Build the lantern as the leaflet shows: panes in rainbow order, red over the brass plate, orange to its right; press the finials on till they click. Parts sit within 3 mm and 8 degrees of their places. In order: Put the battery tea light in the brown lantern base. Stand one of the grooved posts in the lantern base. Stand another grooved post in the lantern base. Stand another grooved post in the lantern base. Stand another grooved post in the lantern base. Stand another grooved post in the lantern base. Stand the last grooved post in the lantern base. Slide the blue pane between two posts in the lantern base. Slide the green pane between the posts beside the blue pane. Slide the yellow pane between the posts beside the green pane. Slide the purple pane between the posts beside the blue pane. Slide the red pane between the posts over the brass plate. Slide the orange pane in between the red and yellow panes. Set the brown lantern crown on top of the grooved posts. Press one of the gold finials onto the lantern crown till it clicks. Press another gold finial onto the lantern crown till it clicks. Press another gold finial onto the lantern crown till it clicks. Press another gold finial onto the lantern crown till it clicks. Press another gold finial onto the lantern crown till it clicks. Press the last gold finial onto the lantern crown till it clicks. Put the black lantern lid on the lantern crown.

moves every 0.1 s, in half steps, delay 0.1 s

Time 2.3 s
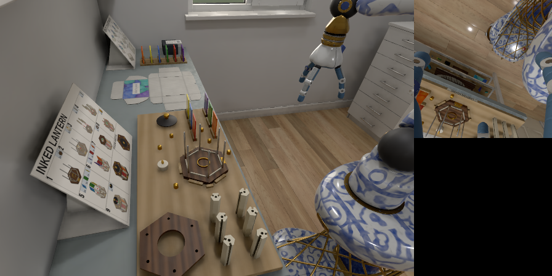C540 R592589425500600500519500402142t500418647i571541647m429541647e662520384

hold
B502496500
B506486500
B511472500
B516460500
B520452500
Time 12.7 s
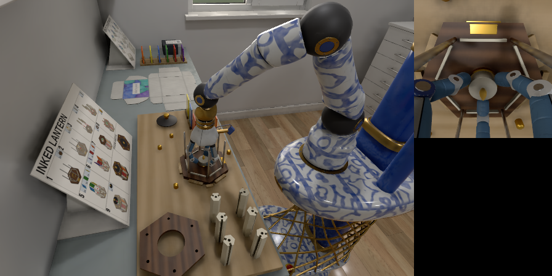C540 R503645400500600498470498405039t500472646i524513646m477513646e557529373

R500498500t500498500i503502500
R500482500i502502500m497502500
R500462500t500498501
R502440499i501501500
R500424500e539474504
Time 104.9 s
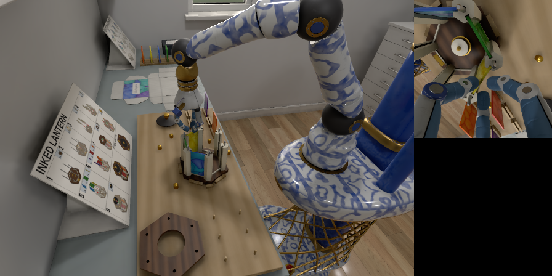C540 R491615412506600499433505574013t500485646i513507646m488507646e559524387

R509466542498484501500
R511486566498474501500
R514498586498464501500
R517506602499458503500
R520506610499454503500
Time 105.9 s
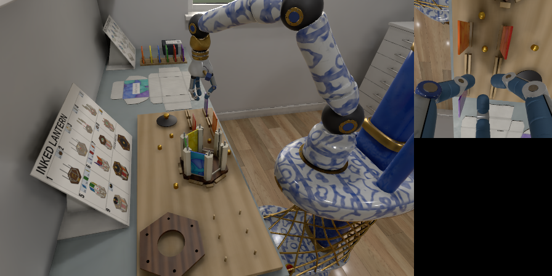C540 R500613462503600499401504513025t500479646i518510646m482510646e556527411

R518504604501456502500
R513508591501462502500
R511512572501470502500
R508520547501480502500
R505528524503490501500
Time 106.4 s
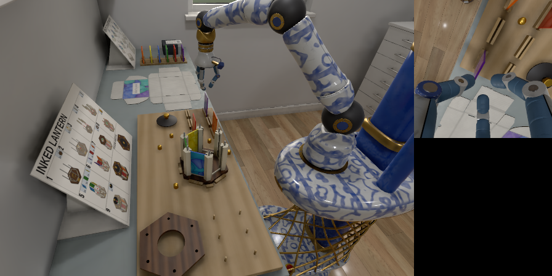C540 R504616484502600499402502481025t500479646i518510646m482510646e554533425

R502524510e491508500
hold
hold
R499500498
R498512496
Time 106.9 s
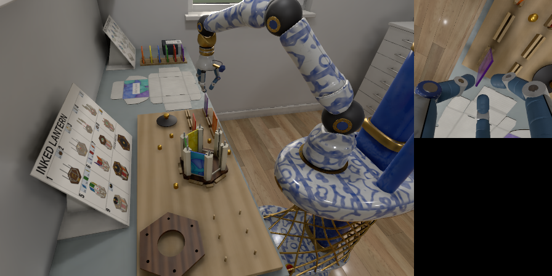C540 R504620485502600500402502480025t500479646i518510646m482510646e552534425

R497524495500498500500
R497530495
R498530496t500502500i498499500m501499500
R500528500t500504500i496498500m503498500
R503524501t500504500
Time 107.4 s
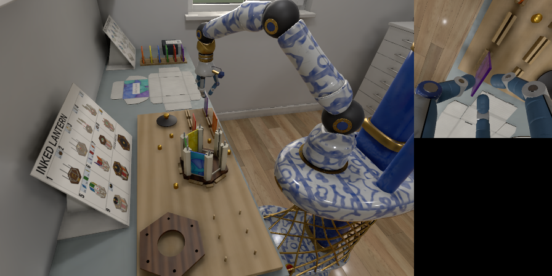C540 R503627484502600500402502479022t500481646i517509646m483510646e551536426

R502514499t500504500i496498500m503498500
Rt500504500i496498500m503498500
R500500500t500504500i496498500m503498500
Rt500504500i496498500m504498500
Rt500504500i496498500m504498500
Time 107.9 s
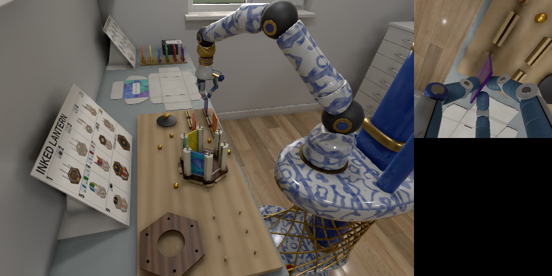C540 R504629484502600500402502479010t500487646i511507647m488507646e550536426

Rt500504500i496497500m504498500
Rt500499500i496497500m504498500
Ri499499500m504497500
Rm502498500
Rt500508497i492495495m506496496
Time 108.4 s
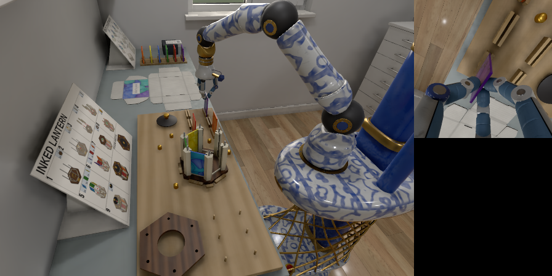C540 R504629484502600500402502479005t500487647i508505647m492505647e550536426

R500496500t500515493i484491489m513492490
R500482500t500518491i480488486m518489486
R500462500i482488487
R500440496i482488487
R501426488499504498500
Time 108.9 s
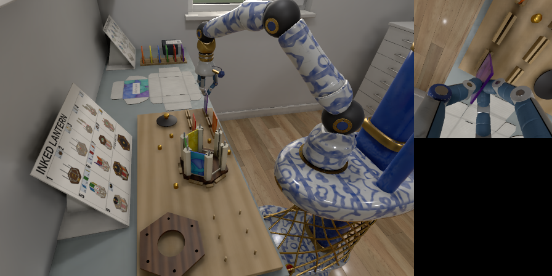C540 R504621484502600500402502479000t500490646i505504645m494504645e552534425

R502424471499510498500
R502432448500516500500
R507446420502524499500
R508460399501532497500
R510468388500536496500
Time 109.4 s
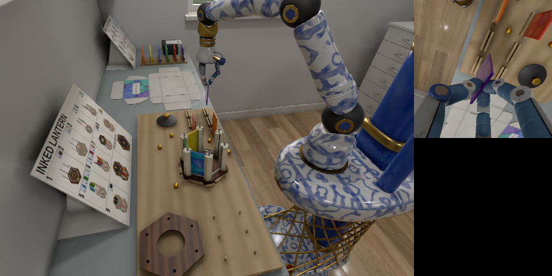C540 R505605467503600501400503497000t500490646i505504645m494504645e561524412

R509472386500536496500
R508474384501536497500
R508476384503536497500
R510476383503536497500
R510474383501536497500
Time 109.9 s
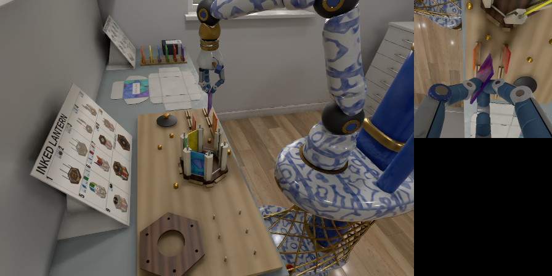C540 R507598436506600503405504531000t500490646i505504645m494504645e574516399

R510474383501538497500
R508474384501538497500
R507474382501536497500
R507474387501536497500
R507478397502532499500
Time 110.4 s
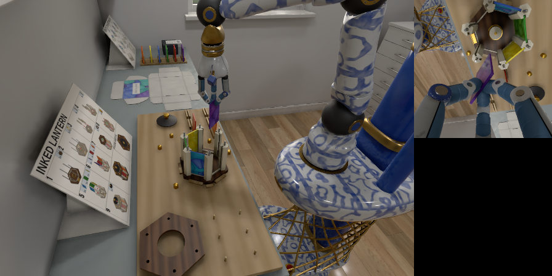C540 R509591405508600504421504561000t500490646i505504645m494504645e583513394

R506482409502528499500
R505496429501522497500
R503514454501514497500
R501528478
R500532491498502501500
